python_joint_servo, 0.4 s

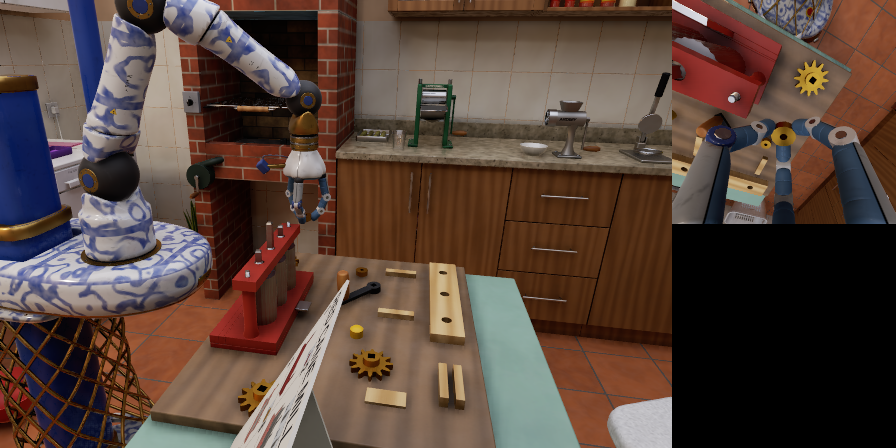R joints 9 17 33 113 -11 53 -57, 436 133 163, 0 0 -100, 7 100 0, 22, tips 0 -20 146, 16 9 146, -16 8 147. Torso joints 525. Base. Camera 688 -783 496, -18 92 -35, 98 20 1
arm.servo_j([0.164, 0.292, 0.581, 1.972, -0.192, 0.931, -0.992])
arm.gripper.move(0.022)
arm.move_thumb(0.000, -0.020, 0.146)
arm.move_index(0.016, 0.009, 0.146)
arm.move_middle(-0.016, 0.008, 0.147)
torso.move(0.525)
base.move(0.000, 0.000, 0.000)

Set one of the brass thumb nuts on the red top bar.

arm.servo_j([0.306, 0.237, 0.688, 1.988, -0.180, 0.982, -1.631])
arm.gripper.move(0.007)
arm.move_thumb(0.000, -0.011, 0.142)
arm.move_index(0.004, 0.004, 0.140)
arm.move_middle(-0.001, 0.000, 0.139)
